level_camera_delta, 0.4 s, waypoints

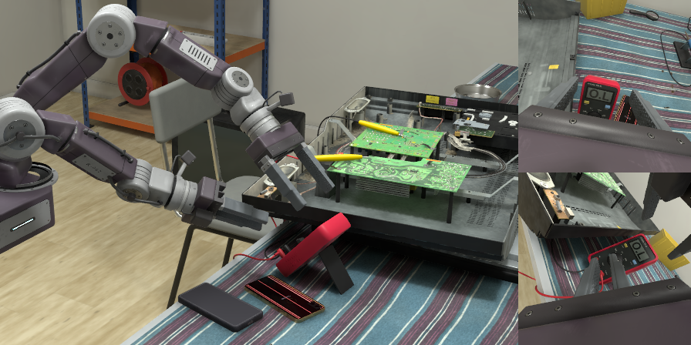R 10 758 1552, 91 38 14, 40 -75 -53, 20. L 113 681 1513, 61 66 -44, -58 0 -81, 91. Camera 866, 1 39 92, 100 -1 0

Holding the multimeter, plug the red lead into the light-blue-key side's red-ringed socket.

R495483504500500500500 L493485505500500500500
